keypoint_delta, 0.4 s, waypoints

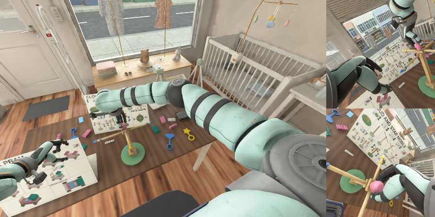R -202 539 400, 17 93 -33, -5 34 94, 32, tips 11 13 105, 20 57 106, 5 59 106. L -388 498 241, 24 90 36, 20 32 -93, 28, tips 12 -11 105, 13 -67 105, 5 -37 62. Base. Head -25 46. Camera 859, 0 72 69, 100 0 0

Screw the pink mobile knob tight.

R493494465560515579468506554t501499500i500510499m500508499 L500500500501502495499499504t500500500i500500500m500500499 B500500500
